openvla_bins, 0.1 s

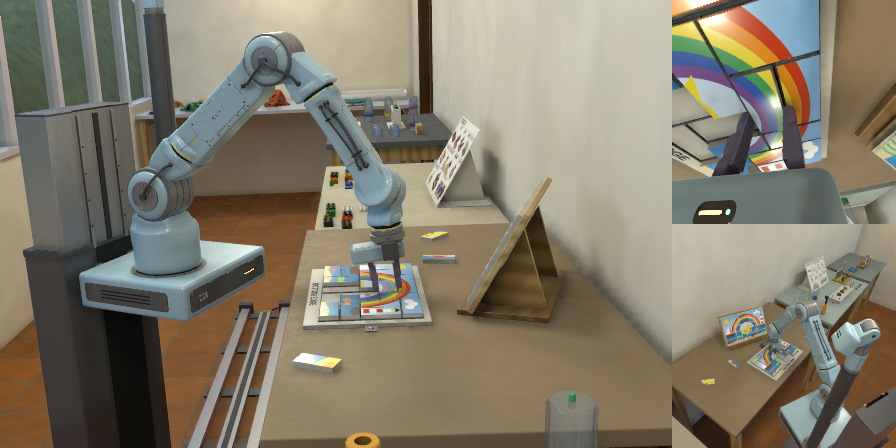R 119 116 1544, 17 96 24, 99 -16 -6, 34. Base. Camera 532, -4 -97 -25

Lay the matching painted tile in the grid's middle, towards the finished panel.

128 128 128 128 128 128 156 128 128 128
